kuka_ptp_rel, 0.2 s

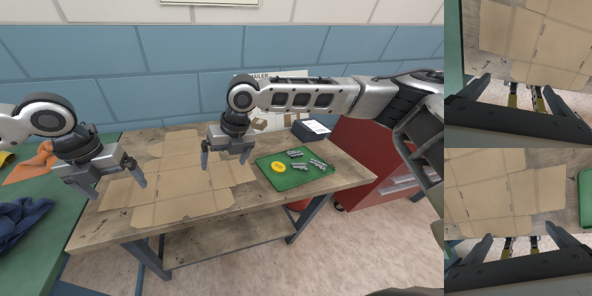R joints 97 39 -93 111 94 -79 67, 421 -97 137, 9 15 -98, 8 -99 -15, 110. L joints 96 52 -93 114 96 -86 62, 403 183 128, 0 -9 -100, 0 -100 9, 110. Torso joints 412. Base. Head -13 39. Camera 123 -20 446, 75 -18 -63, -23 -97 0

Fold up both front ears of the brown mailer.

R: PTP_REL {A1 -0.15, A2 0.04, A3 -0.66, A4 0.01, A5 1.78, A6 -2.83, A7 2.30}
